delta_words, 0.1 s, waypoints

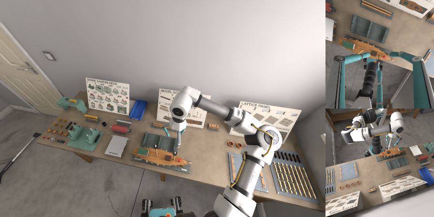R 70 709 346, -1 100 0, 92 0 -38, 70, tips 0 -41 199, 36 21 199, -36 20 199. Camera 1030, 0 78 62, 100 0 0

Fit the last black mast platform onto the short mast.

R left 1 up 17 away 38 tipaway 0t500500500i500500500m500500500
